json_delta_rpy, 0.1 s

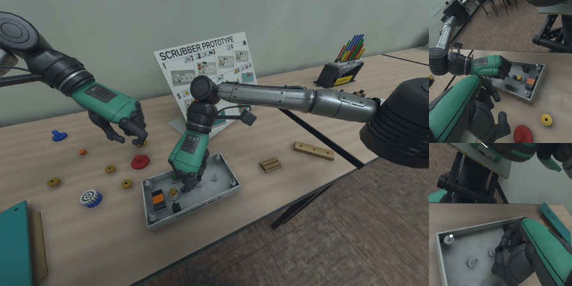R 436 47 29, -1 0 -100, -91 41 1, 2, tips 18 33 106, 18 58 108, 6 43 68, -10 41 61, -21 40 55. L 480 200 124, -1 0 -100, 20 98 0, 10, tips 17 -29 107, 17 -65 108, 6 -43 74, -10 -40 66, -22 -39 59. Base. Head 0 26. Camera 244 0 371, 69 0 -72, 0 -100 0

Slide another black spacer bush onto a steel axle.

{"right": {"position": {"x": 0.4, "y": 0.1, "z": -1.5}, "grip": 0.00}}
